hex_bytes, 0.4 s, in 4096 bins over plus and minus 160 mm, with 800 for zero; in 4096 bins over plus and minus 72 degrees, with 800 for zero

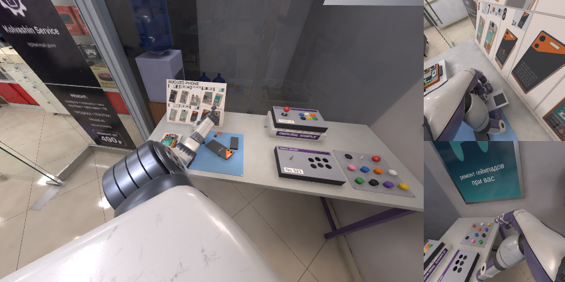R 475 255 65, 18 57 80, 98 -7 -18, 96, tips 15 -12 123, 21 106 124, 4 106 125, -13 107 122, -28 104 102. L -76 672 758, 11 94 32, 94 0 -33, 24, tips 16 -20 106, 16 -74 108, 6 -44 74, -10 -40 66, -21 -39 60. Base. Head 57 46. Camera 672, 0 72 69, 100 0 0

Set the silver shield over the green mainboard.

800800800800800800000800800800800800800800800800800800800800800800800800800800800800D6D8097B780080B86E801800800800800800800800800800800800800800800
